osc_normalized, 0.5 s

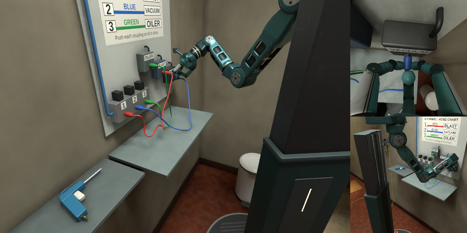R 472 355 204, 26 47 -84, 61 -76 -23, 20, tips 0 -19 147, 12 7 150, 18 -11 99. Base. Camera -583 418 502, 89 -3 -45, -5 -100 -2

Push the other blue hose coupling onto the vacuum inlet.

[0.000, 0.000, 0.000, 0.000, 0.000, 0.000, 0.49, 0.000, -0.183, 0.067, 0.179, 0.102, 0.071, 0.000, 0.000, 0.000, -0.001, 0.000, -0.001]
